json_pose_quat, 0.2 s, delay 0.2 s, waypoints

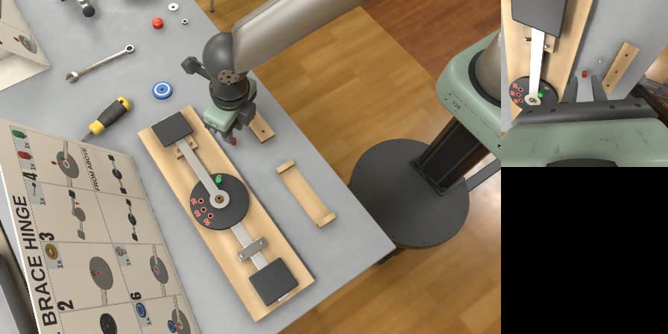R 579 -226 59, 0 0 -100, -90 -43 0, 26. Camera 790 146 791, -24 -35 -90, -83 56 1
{"arm": {"position": [0.579, -0.226, 0.059], "rotation": [0.000, 0.845, -0.534, -0.001], "gripper": 0.026}}

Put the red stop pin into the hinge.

{"arm": {"position": [0.579, -0.226, 0.031]}}
